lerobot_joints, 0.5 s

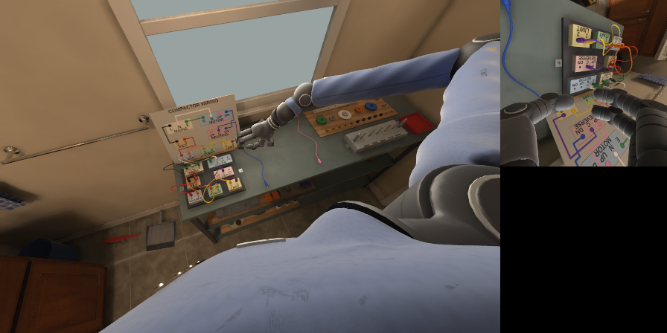R joints 83 62 -112 118 -29 3 48, 641 -179 1032, 14 65 -75, -5 76 65, 27, tips 0 -26 159, 15 24 160, -15 24 160. Torso joints 933. Base. Head -19 58. Camera 121 -31 1733, 49 -17 -85, -33 -94 0
{"j1.pos": 82.6, "j2.pos": 62.4, "j3.pos": -112.2, "j4.pos": 117.8, "j5.pos": -28.8, "j6.pos": 3.2, "j7.pos": 48.4, "grip.pos": 18, "thumb_x.pos": 0.0, "thumb_y.pos": -25.7, "thumb_z.pos": 158.6, "index_x.pos": 15.2, "index_y.pos": 24.5, "index_z.pos": 160.4, "middle_x.pos": -15.2, "middle_y.pos": 23.9, "middle_z.pos": 159.8, "t1.pos": 932.8, "forward.pos": 0.0, "left.pos": 0.0, "turn_left.pos": 0.0, "pan.pos": -19.2, "tilt.pos": 58.2}

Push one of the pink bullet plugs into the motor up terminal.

{"j1.pos": 91.0, "j2.pos": 65.7, "j3.pos": -118.2, "j4.pos": 118.3, "j5.pos": -40.1, "j6.pos": 3.9, "j7.pos": 3.7, "grip.pos": 18, "thumb_x.pos": 0.0, "thumb_y.pos": -25.8, "thumb_z.pos": 158.5, "index_x.pos": 15.2, "index_y.pos": 24.4, "index_z.pos": 160.4, "middle_x.pos": -15.2, "middle_y.pos": 23.7, "middle_z.pos": 159.7, "t1.pos": 939.4, "forward.pos": 0.0, "left.pos": 0.0, "turn_left.pos": 0.0, "pan.pos": -19.2, "tilt.pos": 58.2}
